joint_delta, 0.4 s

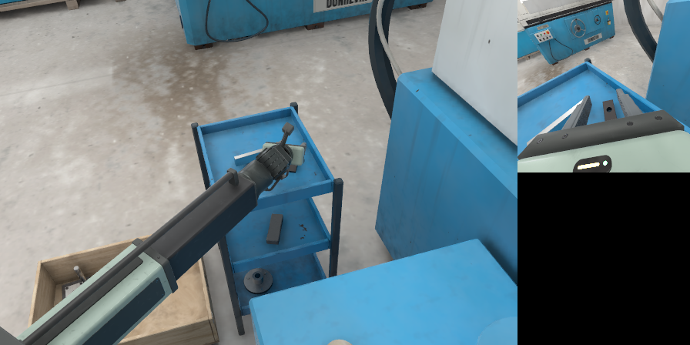R joints 99 241 37 -37 -43, -7 -969 697, 23 -85 -48, -96 -26 0, 56. Torso joints 319. Camera -498 -77 1516, 43 -61 -67, -86 -51 -8

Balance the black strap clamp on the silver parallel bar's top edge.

R497521413427568500
